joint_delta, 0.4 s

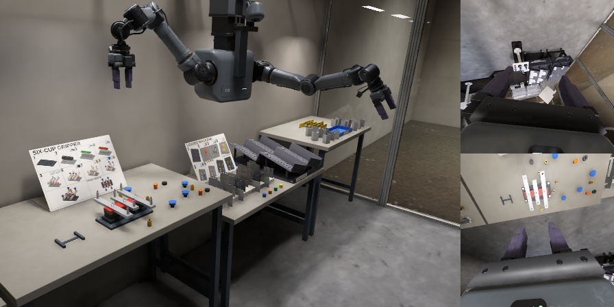R joints 21 147 -50 90 -75 51 54, 136 -704 1451, 0 0 -100, -12 99 0, 44. L joints 78 8 -22 37 -18 -87 20, 807 307 1357, 43 37 -83, -9 93 36, 94. Torso joints 630. Base. Camera 1468 -1420 1658, -67 68 -31, 70 71 5

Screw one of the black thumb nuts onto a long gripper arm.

R499500500499500501499500 L500500500501500499500500 B508502433
